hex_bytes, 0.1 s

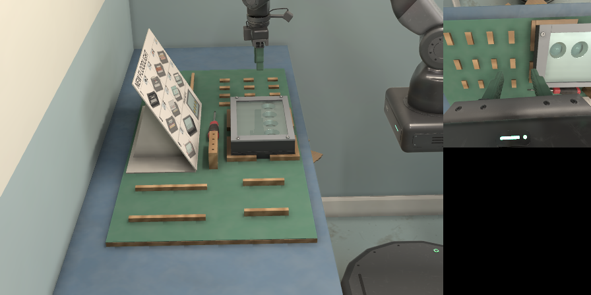R 90 771 1906, 0 100 0, 6 0 -100, 50. Base. Camera 932, -1 49 87, 100 3 0

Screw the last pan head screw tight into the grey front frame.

done
